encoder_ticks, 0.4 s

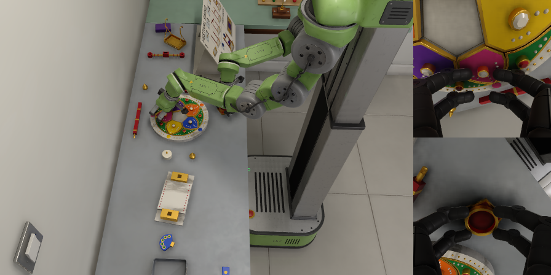R joints -23 -35 29 90 150 99 37, 291 -105 8, 2 3 -100, -70 71 0, 30, tips 18 -24 130, 18 22 130, -18 22 130, -18 -24 130. L joints -30 13 14 54 16 -68 -72, 555 -63 25, 36 -16 -92, 52 85 5, 26, tips 18 21 131, 18 -21 129, -18 -19 130, -18 18 130. Torso joints 829. Base. Camera 331 933 1269, 2 -58 -82, -100 -4 0
1789,1652,2376,3075,3759,3178,2473,30,18,-24,130,18,22,130,-18,22,130,-18,-24,130,1708,2192,2209,2668,2230,1274,1224,26,18,21,131,18,-21,129,-18,-19,130,-18,18,130,829,0,0,2048

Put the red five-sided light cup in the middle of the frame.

1790,1643,2393,3090,3745,3209,2461,16,18,-22,129,18,14,127,-18,15,127,-18,-14,127,1711,2169,2234,2698,2244,1236,1232,32,18,22,130,18,-28,131,-18,-22,130,-18,22,130,829,0,0,2048
